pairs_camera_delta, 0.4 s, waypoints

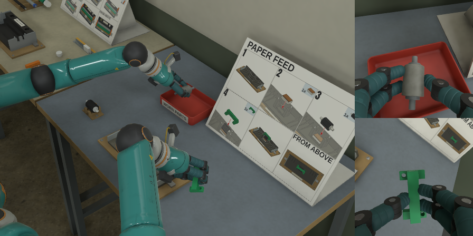R 43 137 1101, 55 39 74, 83 -12 -55, 7, tips 0 -12 144, 12 12 145, -12 12 146. L 20 -89 1500, 60 40 69, 41 59 -69, 21, tips 0 20 145, 12 -19 146, -12 -18 146. Base. Camera 957, 1 -77 -63

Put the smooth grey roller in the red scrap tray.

R: position x=+0 y=+0 z=+0 grip=-7 thumb thumb_x=+0 thumb_y=+25 thumb_z=-14 index index_x=+0 index_y=-24 index_z=-12 middle middle_x=+0 middle_y=-24 middle_z=-12 | L: position x=+12 y=+27 z=+23 rotation rx=+0.0 ry=+0.4 rz=+0.3 grip=-15 thumb thumb_x=+0 thumb_y=-20 thumb_z=-9 index index_x=+0 index_y=+17 index_z=-6 middle middle_x=+0 middle_y=+15 middle_z=-6
